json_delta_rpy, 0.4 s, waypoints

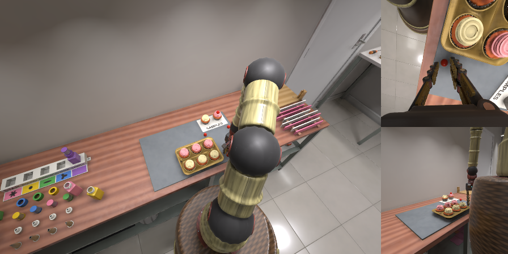R 302 -379 52, 0 0 -100, 100 8 0, 32. Camera 33 140 1045, 47 -36 -80, -61 -79 0

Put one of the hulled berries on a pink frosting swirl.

{"arm": {"position": {"x": -0.5, "y": 0.2, "z": -18.9}, "rotation": {"roll": 0.0, "pitch": -0.1, "yaw": 0.0}}}
